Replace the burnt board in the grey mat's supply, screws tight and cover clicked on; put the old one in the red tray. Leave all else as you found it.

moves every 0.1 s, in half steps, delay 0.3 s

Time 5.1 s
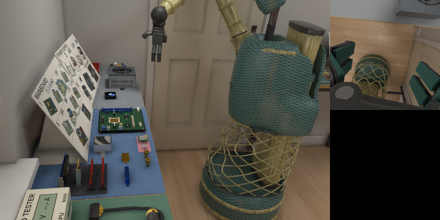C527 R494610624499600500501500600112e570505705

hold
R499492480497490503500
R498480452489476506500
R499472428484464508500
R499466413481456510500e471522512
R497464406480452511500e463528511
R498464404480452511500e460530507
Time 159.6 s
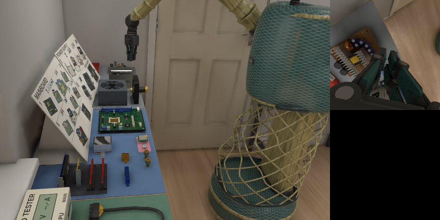C527 R452633693499600500582501443008e535495657

R499530497
R500524500
R500514500
hold
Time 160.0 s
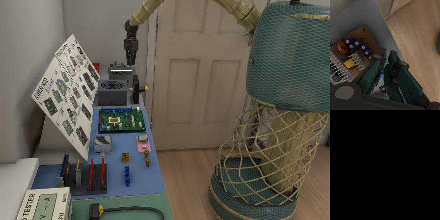C527 R452641692500600500582500443008e532500657

hold
hold
R501510498
R500520496
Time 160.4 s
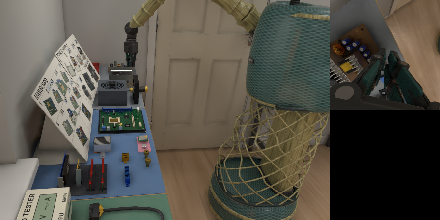C527 R451644692500600500582500443008e531502657

R500522496
R499516497
hold
hold
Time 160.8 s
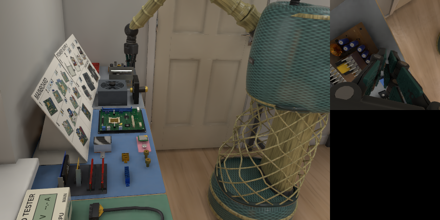C527 R451647691500600500582500443008e530504657

hold
R502500501
R502502501
hold
R501504498
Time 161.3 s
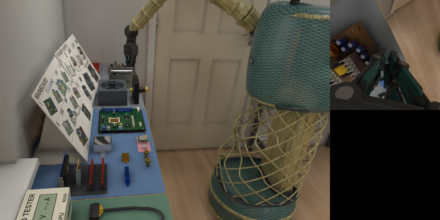C527 R451648691500600500582500443008e529505657

R501504498
R500504500
R500504500
R500504500
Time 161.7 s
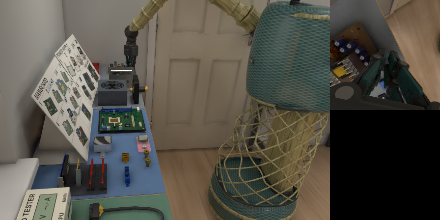C527 R452649691500600500582500443008e529505658

R501504498
R501504498
R500504500
R500504500
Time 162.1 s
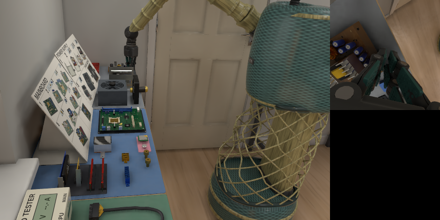C527 R451650691500600500582500443008e529506658

R500500500
hold
hold
hold
hold
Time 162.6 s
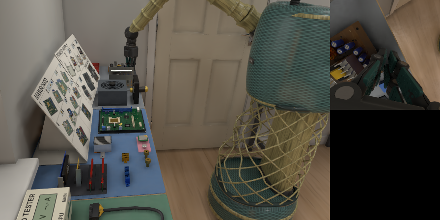C527 R451651691500600500582500443008e528507658

hold
R501498498
R501496498500500500510
R500496500500500500506
hold
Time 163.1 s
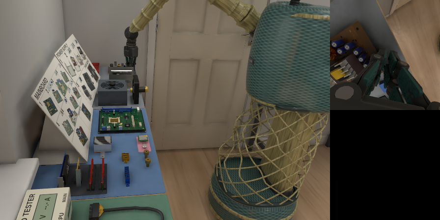C527 R451651691500600500582500443008e528507658

hold
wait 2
R501474498
R501446498
R501422498
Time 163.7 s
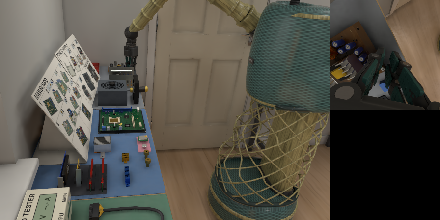C527 R451650691500600500582500443014e529506658

R503414497500498500540
R510422480501490498540
R520438456501480498540
R532464433501472498540
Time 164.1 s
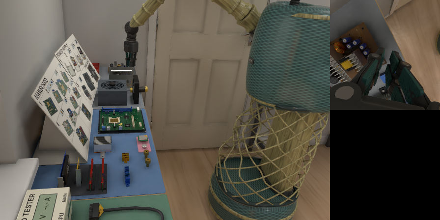C527 R452640691499600500582501443014e532500656

R540484419500464500540
R542494413498460499534
R542494413499460497500
R542494413501460498500
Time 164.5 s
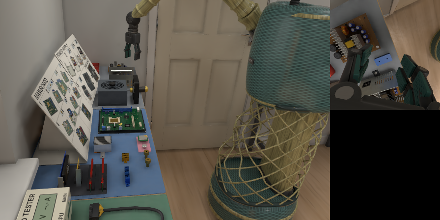C527 R456627683500600500589500455068e540489651

R543494412500460500500
R542494413498462499500e528472484
R540494417498464499500e526476485
R535496430499468497500e520482482
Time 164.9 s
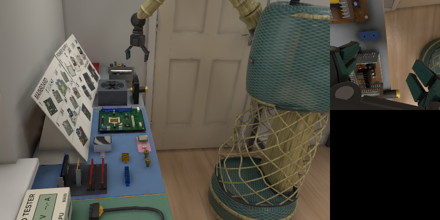C527 R465626664500600501599500484102e546481644

R525496443499474497500e514486486
R515498467498486499500e509492495
Re502498501
hold
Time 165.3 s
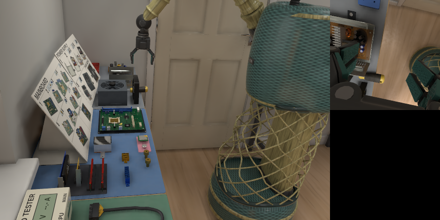C527 R474624646500600500599500512102e552476639

hold
B501500500
B508500500
B521500500
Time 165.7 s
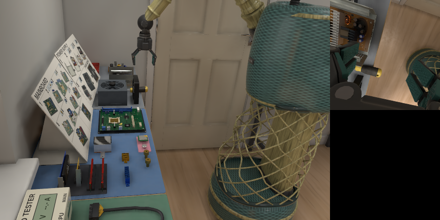C527 R476624642500600500598500518102e553475638

B535500501
B545500503
B550500503
B551501502
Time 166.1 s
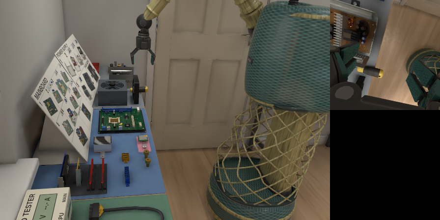C527 R472624643499600500599501517102e549475639

B545501501
B535500499
B521500499
hold
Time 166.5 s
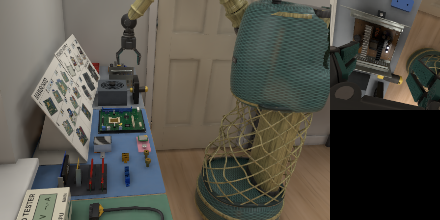C527 R451624640500600500598500517102e528475636

hold
hold
hold
hold
